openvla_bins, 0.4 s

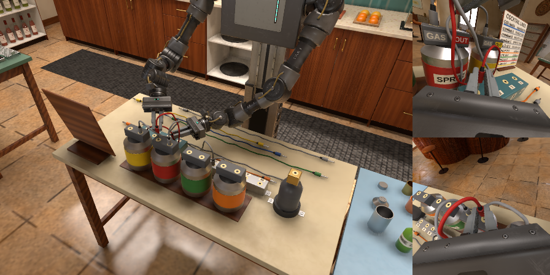R -188 -39 1141, 4 94 -33, -100 3 -4, 14. L -135 -13 1297, -91 31 -29, -42 -57 70, 14. Base. Camera 935, 0 -77 -63

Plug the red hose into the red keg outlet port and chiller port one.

128 131 130 128 128 128 0 128 128 128 128 128 128 1 128 128 128
